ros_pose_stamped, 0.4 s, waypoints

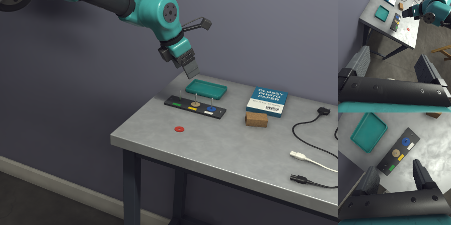R 818 73 141, 45 16 -88, 33 -94 0, 70. L 507 351 321, 72 -46 -52, -34 -89 31, 94. Camera 658 -1006 608, 9 86 -49, 100 -8 4
right_pose: {position: {x: 0.8184, y: 0.0727, z: 0.1410}, orientation: {x: -0.955, y: -0.165, z: -0.242, w: 0.042}}
right_gripper: {position: 0.0698}
left_pose: {position: {x: 0.5070, y: 0.3510, z: 0.3206}, orientation: {x: 0.867, y: -0.083, z: 0.438, w: 0.222}}
left_gripper: {position: 0.0940}

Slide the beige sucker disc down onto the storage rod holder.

right_pose: {position: {x: 0.7984, y: 0.0659, z: 0.1588}, orientation: {x: -0.956, y: -0.165, z: -0.240, w: 0.042}}
left_pose: {position: {x: 0.5070, y: 0.3509, z: 0.3206}, orientation: {x: 0.868, y: -0.083, z: 0.438, w: 0.221}}
